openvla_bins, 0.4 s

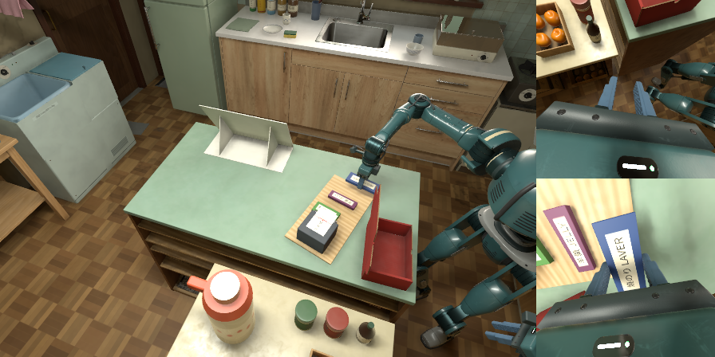R 413 15 1356, 0 68 73, 57 -60 56, 55. L 624 419 857, -36 24 90, 76 -49 44, 30. Base. Camera 1945, -1 -67 -74

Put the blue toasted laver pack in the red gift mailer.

196 127 92 128 120 118 116 128 128 128 128 128 128 70 128 128 128
